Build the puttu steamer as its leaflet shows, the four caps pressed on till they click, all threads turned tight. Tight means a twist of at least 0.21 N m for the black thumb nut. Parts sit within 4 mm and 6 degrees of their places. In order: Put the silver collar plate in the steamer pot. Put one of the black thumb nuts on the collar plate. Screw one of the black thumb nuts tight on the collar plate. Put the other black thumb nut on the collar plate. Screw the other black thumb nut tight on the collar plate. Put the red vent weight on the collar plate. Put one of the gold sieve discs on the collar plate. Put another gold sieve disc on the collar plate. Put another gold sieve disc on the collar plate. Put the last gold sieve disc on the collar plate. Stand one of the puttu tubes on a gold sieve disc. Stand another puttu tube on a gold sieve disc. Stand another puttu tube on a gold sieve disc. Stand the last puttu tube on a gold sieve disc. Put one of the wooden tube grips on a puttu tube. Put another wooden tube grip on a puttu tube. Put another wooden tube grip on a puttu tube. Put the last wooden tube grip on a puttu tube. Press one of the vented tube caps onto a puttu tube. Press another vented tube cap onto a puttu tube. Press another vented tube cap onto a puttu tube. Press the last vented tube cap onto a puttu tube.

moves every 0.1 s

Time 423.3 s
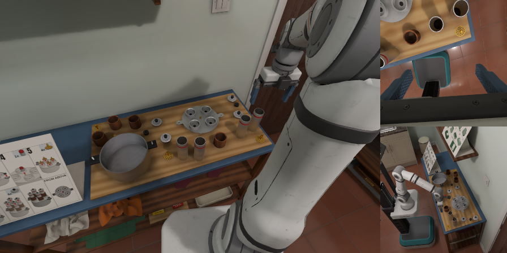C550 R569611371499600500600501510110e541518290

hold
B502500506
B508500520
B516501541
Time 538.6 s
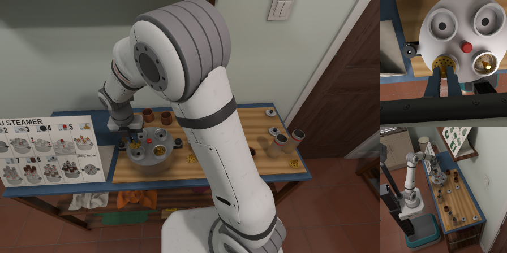C550 R444646349500600501600500505011e496528302

R503510492
hold
hold
hold
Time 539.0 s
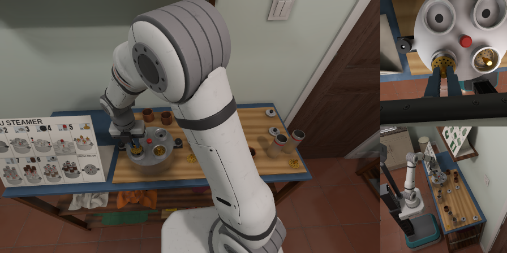C550 R445649347500600500600500505011e496528301

R500500500
R500502500
R500505499
R500507499
R500508499
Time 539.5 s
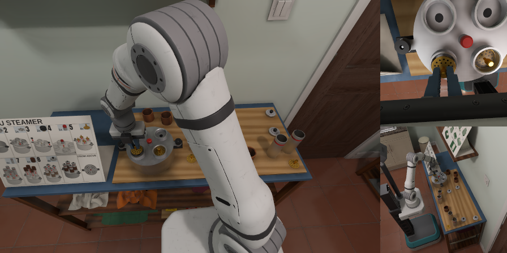C550 R445651347500600500600500505011e495529302

R500508500
R500509500
R500510500
R501511500
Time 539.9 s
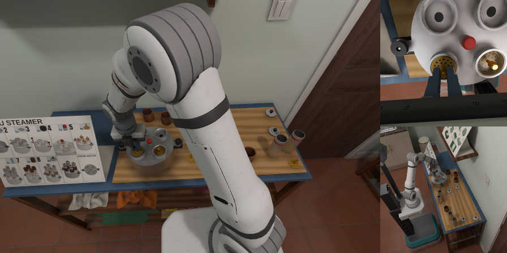C550 R445654347500600500600500505011e494530303

R500510500
R500508500
R500506500
hold
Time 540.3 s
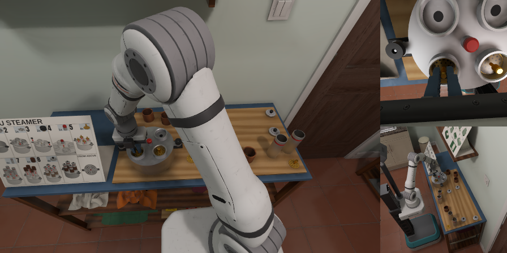C550 R445657347500600501600500505011e492531305

hold
R500502500500500500514
hold
hold
hold
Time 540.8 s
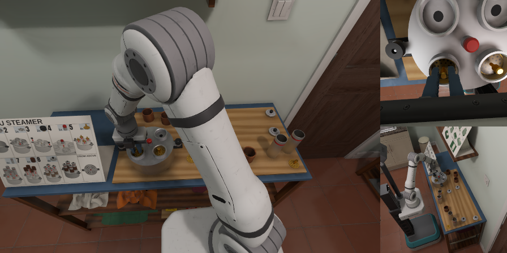C550 R445658347500600501600500505019e492532305

hold
hold
R500500500
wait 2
R503484500
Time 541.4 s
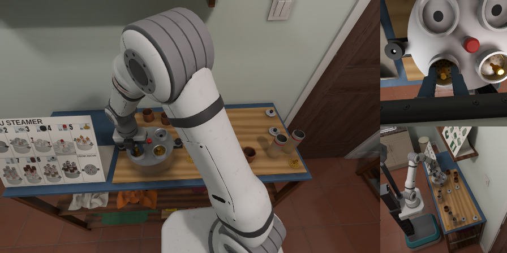C550 R445658347500600501600500505025e492532305

R508469500
R524464500
R540472500
R551483500
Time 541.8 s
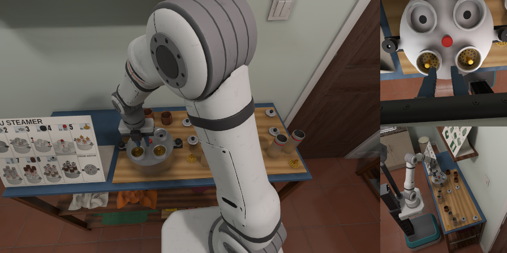C550 R456645347499600501600500505025e502525299

R556491500
R557498500
R557501500
R557503500
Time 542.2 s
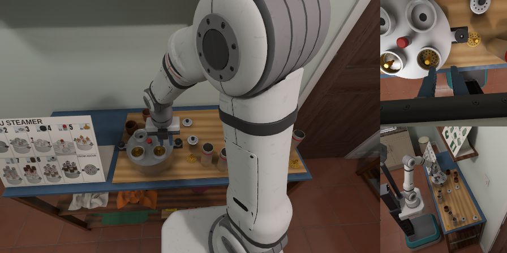C550 R479645347499600501600501505025e514520294

R557503500500500499508
R557502501
R558502501
R558502500
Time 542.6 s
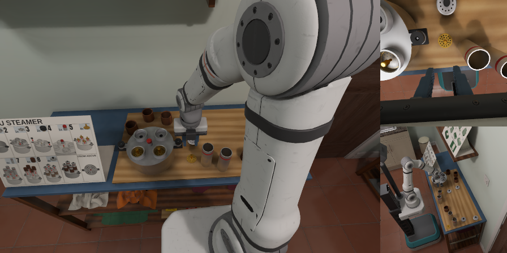C550 R499646347499600501600501505033e524518290

R557503500
R557503500
R558503501
R558502501
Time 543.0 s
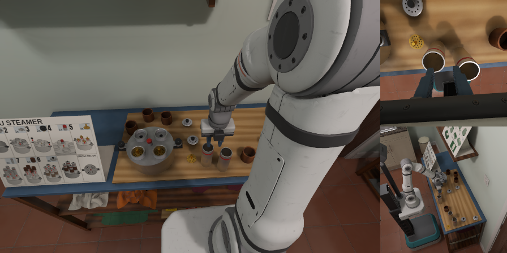C550 R525647347499600501600501505033e530517288

R558503501499500499500
R558503501
R558503501
R558503500
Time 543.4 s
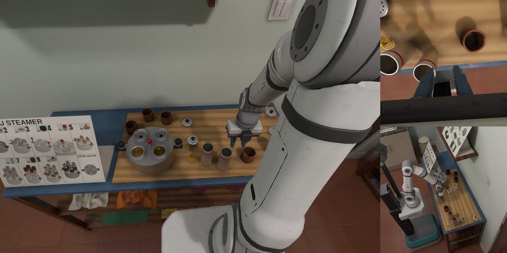C550 R545648347499600500600501505033e536517290

R558503500
R558503501
R558503501
R558503501
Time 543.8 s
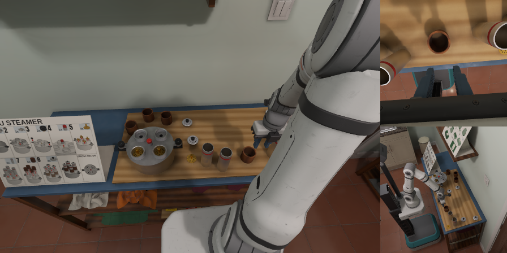C550 R571649347499600500600500505033e544519293

R558503501500500500500
R558503501
R559503501
R558504501
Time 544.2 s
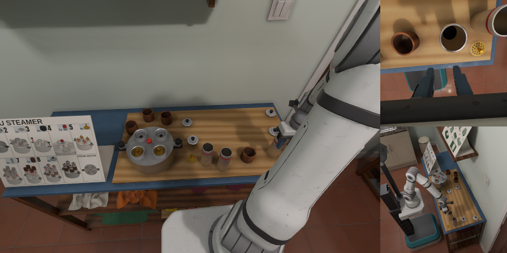C550 R591650348499600501600501505033e555522298

R557507501
R554516501
R548526500
R534538501
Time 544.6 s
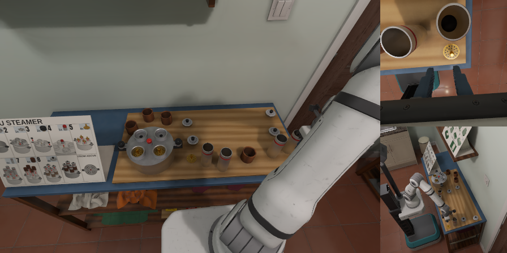C550 R614657348499600500600501505033e569529303

R520545501
R508541501
R502530500
R499515500
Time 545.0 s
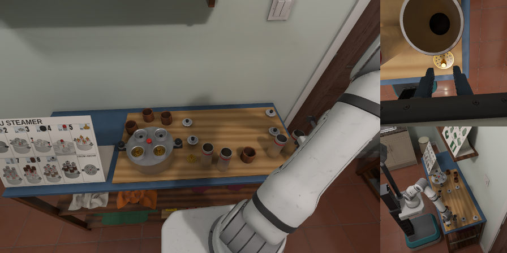C550 R617672348499600500600501505033e579537311

R499506500
hold
hold
hold
R501506501
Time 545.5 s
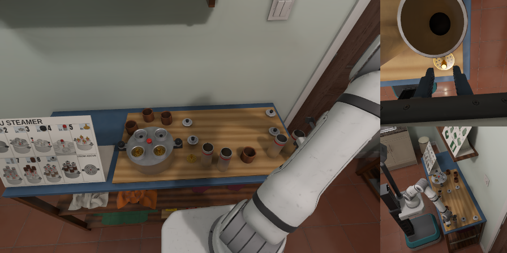C550 R617673348500600500600500505033e580538312

R501512502
R501516501
R500515500
R500513500
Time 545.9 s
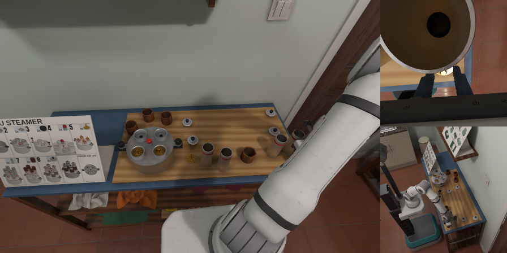C550 R618679348500600500600500505033e582541314

R500511500
hold
hold
hold
R500500500500499500468
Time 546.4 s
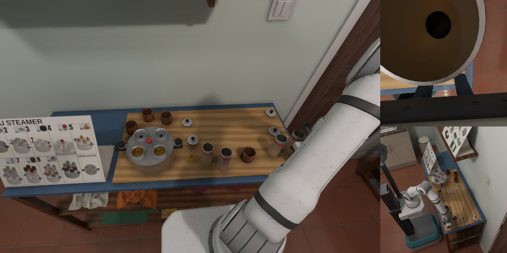C550 R618681349500600500600500505033e584543315

hold
hold
hold
hold
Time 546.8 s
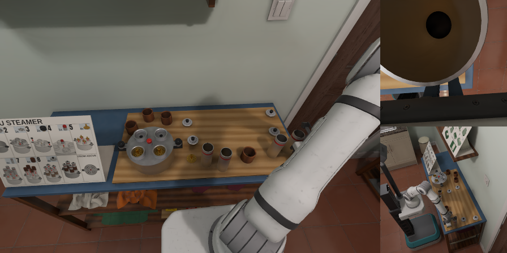C550 R618681349500600500600500506012e584543315

hold
hold
hold
R500483500
R500466500
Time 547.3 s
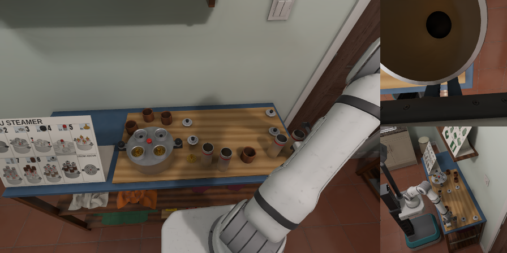C550 R618681349500600500600500506011e583542315

R500450500
R500445500
R498442501
R493443501499501500500
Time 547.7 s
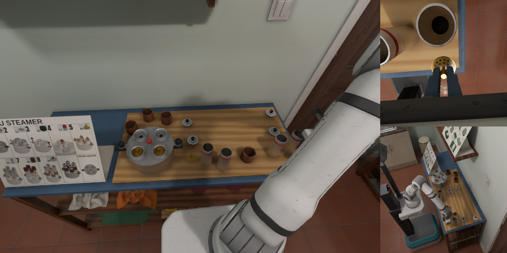C550 R617658349500600501600500506011e573531305

R480450502
R467459504
R454472505
R447483507
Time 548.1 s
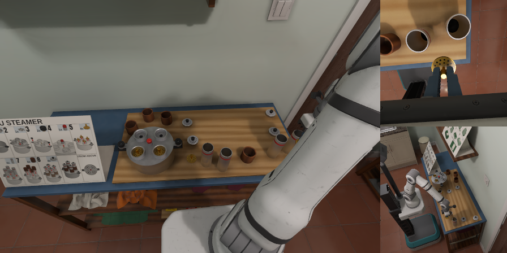C550 R605641350500600500600500505011e559523297

R443493507
R442499508
R442501507
R443502508
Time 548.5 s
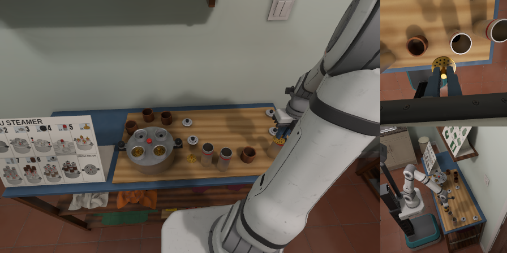C550 R585639352500600500600500505011e548519293

R442502508
R442502508
R442502508
R442502508
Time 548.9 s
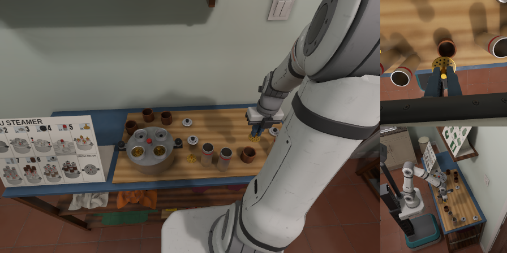C550 R562640355500600499600500505011e540518291

R442503507501499501500
R441503507
R441502508
R441502508
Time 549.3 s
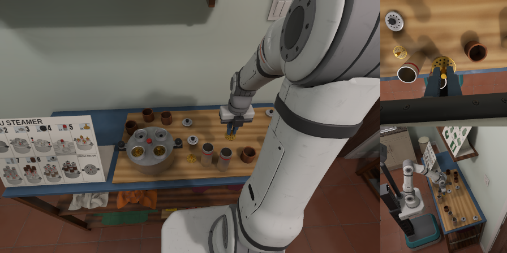C550 R536641358500600500600500506011e534518292

R442502508
R442502508
R441502508
R441503508
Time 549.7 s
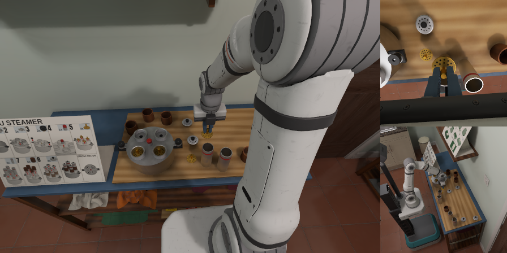C550 R513641361500600500600500506011e527519296

R441503508
R442503508
R441502508
R441502508
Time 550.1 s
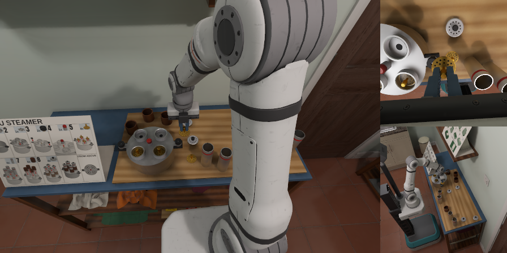C550 R490642364500600500600500506011e518522301

R441503508
R442503508
R442503508
R442503508
